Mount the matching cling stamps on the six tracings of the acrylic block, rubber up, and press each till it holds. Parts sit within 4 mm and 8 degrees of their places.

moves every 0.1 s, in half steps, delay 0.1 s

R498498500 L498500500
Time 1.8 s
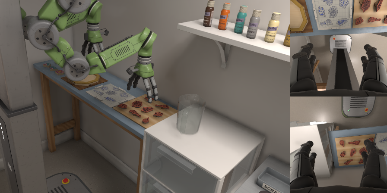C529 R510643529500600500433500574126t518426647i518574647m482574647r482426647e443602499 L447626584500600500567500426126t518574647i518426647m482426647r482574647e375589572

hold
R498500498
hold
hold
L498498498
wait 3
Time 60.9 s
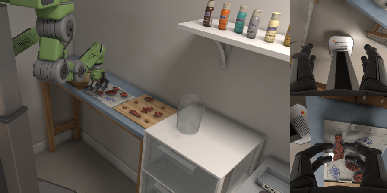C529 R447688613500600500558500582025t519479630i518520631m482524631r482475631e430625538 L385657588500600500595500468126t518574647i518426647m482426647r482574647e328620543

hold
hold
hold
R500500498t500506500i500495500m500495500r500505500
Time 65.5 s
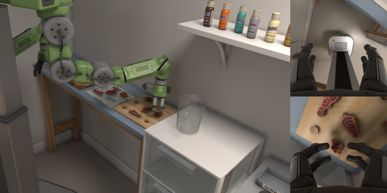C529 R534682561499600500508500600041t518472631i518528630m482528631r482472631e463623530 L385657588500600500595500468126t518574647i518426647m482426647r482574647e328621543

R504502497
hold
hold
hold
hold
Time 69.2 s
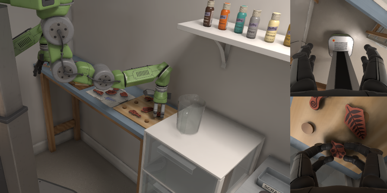C529 R535690560500600500508500600025t518479630i518520631m482519631r482480631e464626530 L385657588500600500595500468126t518574647i518426647m482426647r482574647e328621543

R498476498i500494497r500509496
R498474498
R498478498
R498482500
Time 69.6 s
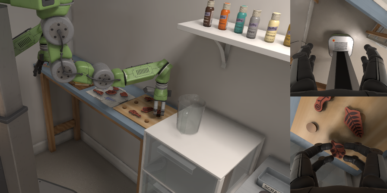C529 R535686560500600500508500600025t518479630i518520630m482519631r482480631e464625530 L385657588500600500595500468126t518574647i518426647m482426647r482574647e328621543

hold
hold
Rt500504498i500493496
hold
R496496501500498500500i500492496m500493497r500510495
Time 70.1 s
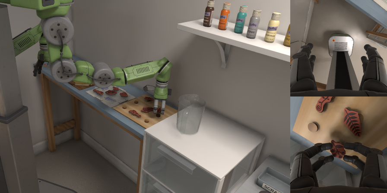C529 R535685560500600500508500600025t518479630i518520630m482519630r482480631e464624530 L385657588500600500595500468126t518574647i518426647m482426647r482574647e328621543

R482490513500494500500
R462484530500486500500
R435482553500476500500
R414484570502470500500
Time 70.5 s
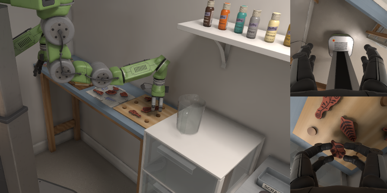C529 R530683565500600500501500600025t518479630i518520630m482519630r482480631e461624531 L385657588500600500595500468126t518574647i518426647m482426647r482574647e328621543

R403490578502466500500i500491496m500492497r500511495
R401494580500464500500t500505498m500491496
R401496580500464502500
R403498580500464502500
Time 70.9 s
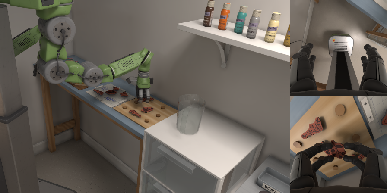C529 R510681582501600500476500597025t518479630i518520630m482519631r482480631e450626533 L385657588500600500595500468126t518574647i518426647m482426647r482574647e328621543

R405500580500464502500r500512494
R405502580500464502500
R403504580502464502500
R403506580502466500500e476508528
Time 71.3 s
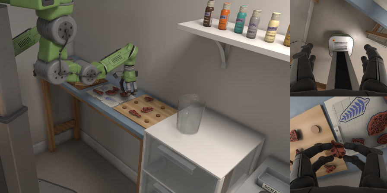C529 R489681599501600500451500587025t518479630i518520630m482519631r482480631e443626537 L385657588500600500595500468126t518574647i518426647m482426647r482574647e328621543

R403508578502466500500e479508532
R405508578502466502500e480504538 Le500498500
R409510577502466502500
R414514570500468502500
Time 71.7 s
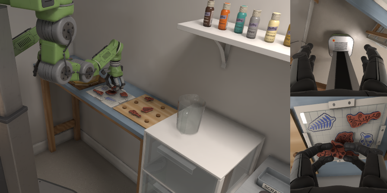C529 R469683616501600501431500572025t518479630i518520630m482519631r482480631e438627544 L385657588500600500595500468126t518574647i518426647m482426647r482574647e328621543

R430514556500474500500
R450512540502482500500
R471510523502488502500
R485508510t500502499i500493497m500495498r500508496
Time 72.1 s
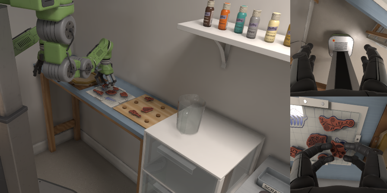C529 R455686627501600500419501559025t519479630i518520630m482519631r482480631e435626552 L385657588500600500595500468126t518574647i518426647m482426647r482574647e328620543

hold
R500500500502500500500
hold
R500498498
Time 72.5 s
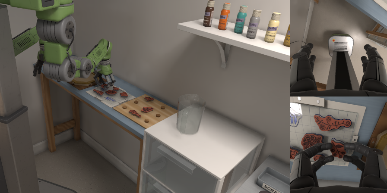C529 R454687628500600501418500558025t519479630i518520630m482519631r482480631e434627553 L385657588500600500595500468126t518574647i518426647m482426647r482574647e328620543

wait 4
R500500498
hold
hold
R500498498
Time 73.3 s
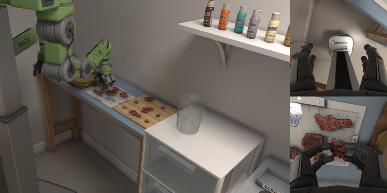C529 R454687628500600501418500558025t519479630i518520630m482519631r482480631e434627552 L385657588500600500595500468126t518574647i518426647m482426647r482574647e328620543

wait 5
R500506500502502498500e498490500
R500512502501502496500
R500514500
R500512498
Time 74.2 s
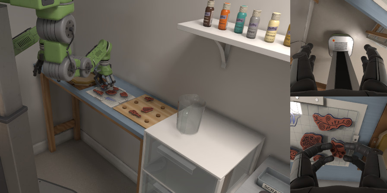C529 R455689628502600502419500558025t519479630i518520630m482519631r482480631e434625552 L385657588500600500595500468126t518574647i518426647m482426647r482574647e328620543

R500506498
R500504498
hold
hold
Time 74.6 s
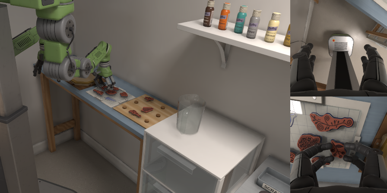C529 R455691628502600502419501558025t519479630i518520630m482519630r482480631e434626552 L385657588500600500595500468126t518574647i518426647m482426647r482574647e328620543

Ri500494497m500496499r500506497
R500498498t500501500i500498499m500499500r500502499
R500492498t500499500i500501500m500501500r500499500
R500488498t500498500m500502500
R500486498498500502500t500497500i500502500m500503500r500497500
R501488496497500505500i500504500m500505500r500496500
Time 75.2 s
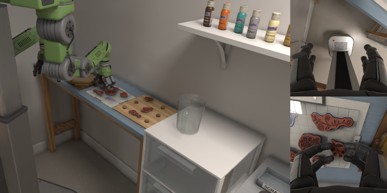C529 R455690628502600502419501558026t519478630i518520630m482519631r482480631e434626552 L385657588500600500595500468126t518574647i518426647m482426647r482574647e328620543

hold
hold
hold
hold
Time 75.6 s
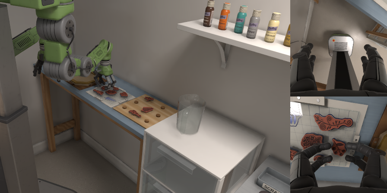C529 R455688628500600500419500558032t519476630i518524630m482524631r482476631e435625553 L385657588500600500595500468126t518574647i518426647m482426647r482574647e328620543

Rt500505500i500497500m500497500r500503500
R500500498t500507500i500495500m500495500r500505500
R500502498m500495500r500505500
Ri500495500m500495500r500505500
Ri500495500m500495500r500505500
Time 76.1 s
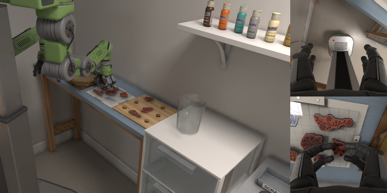C529 R455689628500600500419500558021t519483630i518520630m482520631r482481631e435625553 L385657588500600500595500468126t518574647i518426647m482426647r482574647e328620543

R500500498t500501500
R500502498t500498500i500499500m500499500r500501500
Rt500501499i500497499m500496498r500504498
R498502500t500501500i500499500m500499500r500501500
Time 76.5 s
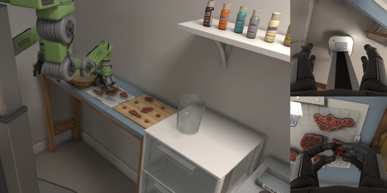C529 R455689628500600500419500558018t519482630i518516630m482516631r482484631e435625553 L385657588500600500595500468126t518574647i518426647m482426647r482574647e328620543

R498506498t500501500i500498499m500498499r500502499
R500506498t500503499i500495498m500495498r500505498
R500506498t500501501i500500501m500501501r500499501
Rt500501501r500498501
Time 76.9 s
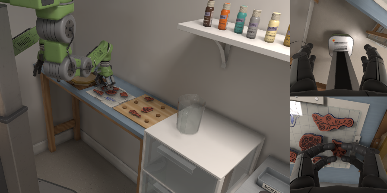C529 R455690628500600500419500558013t519484630i518513629m482513629r482487629e435625553 L385657588500600500595500468126t518574647i518426647m482426647r482574647e328620543

Rt500500502i500503502m500504502
R500502498i500504502m500503502r500497501
R498498498m500503502
R498494498i500504502r500499501
R498492498m500502501
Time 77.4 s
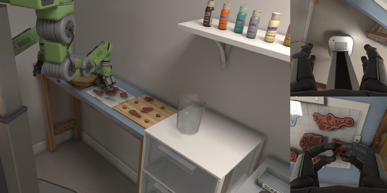C529 R455690628500600500419500558013t519486630i518515630m482515631r482485630e435625553 L385657588500600500595500468126t518574647i518426647m482426647r482574647e328620543

R500492498i500499500m500501500
Rm500499499
hold
Rt500500499i500499499
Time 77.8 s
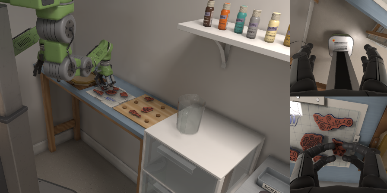C529 R455689628500600500419500558015t519485631i518516631m482516631r482485631e435625553 L385657588500600500595500468126t518574647i518426647m482426647r482574647e328620543

R501498496500502500500t500497500i500502500m500502500r500498500
R516488483502504502500t500492500i500508500m500508500r500492500
R533478466505506505500t500487500i500513500m500513500r500487500
R560474444507512507500t500487501i500513500m500513500r500487500
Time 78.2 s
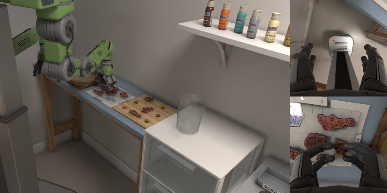C529 R457687626499600501420499560024t519480631i518520631m482520631r482480631e435625552 L385657588500600500595500468126t518574647i518426647m482426647r482574647e328620543

R582474427509516509500t500492501m500508500
R593478419512518512500
R592484417510518513500
R590488417510516511500t500500499
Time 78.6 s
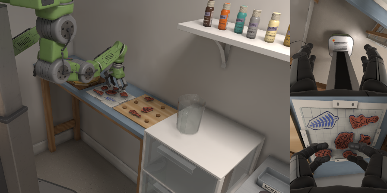C529 R475682611492599510428487568045t519469632i518530631m482530631r482470631e439626540 L385657588500600500595500468126t518574647i518426647m482426647r482574647e328620543

R591490419510516511500
R591492419508518513500
R590494417508518513500
R591496419508516513500
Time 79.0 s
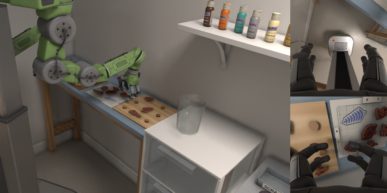C529 R494680594484597518439476575046t519469631i518531631m482530631r482469631e445626532 L385657588500600500595500468126t518574647i518426647m482426647r482574647e328620543

R589500419508516513500
R587504422508516513500
R581506425508516511500
R565510439505512509500
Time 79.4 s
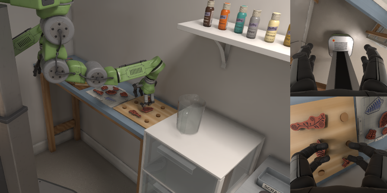C529 R513681577477593527451464580046t519469631i518531631m482530631r482469631e456623529 L385657588500600500595500468126t518574647i518426647m482426647r482574647e328620543

R546510456503508506500
R525508476501506504500
R510506488
R501504496
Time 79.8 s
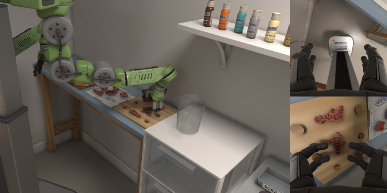C529 R522683570473591531458460582046t519469631i518531631m482530631r482469631e465621526 L385657588500600500595500468126t518574647i518426647m482426647r482574647e328620543

hold
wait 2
R498498498
hold
hold
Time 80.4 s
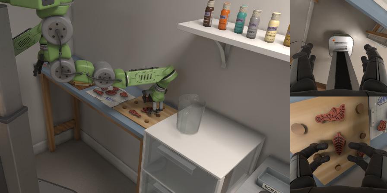C529 R523684569474592531458461582046t519469631i518531631m482530631r482469631e466622526 L385657588500600500595500468126t518574647i518426647m482426647r482574647e328620543

hold
hold
R496498501
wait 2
R498496498
hold
